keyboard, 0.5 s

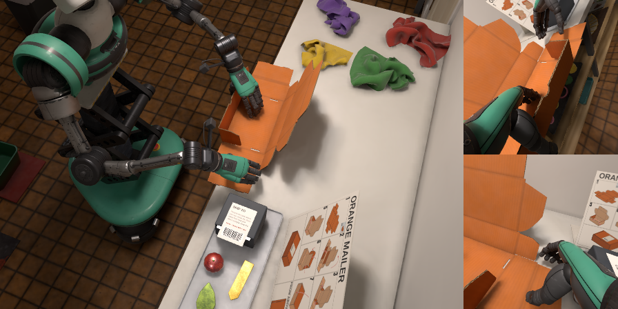R 38 1225 737, 21 88 43, 94 -7 -33, 76, tips 15 2 125, 21 92 125, 4 92 125, -13 93 122, -27 94 107. L 38 1254 1008, 3 100 7, -58 -4 81, 96, tips 16 8 123, 21 -106 124, 3 -109 125, -12 -107 122, -28 -104 102. Base. Camera 2073, 0 84 54, 100 0 0

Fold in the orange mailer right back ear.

R> d18 w32 q8 x1 L> middle 0 2 0
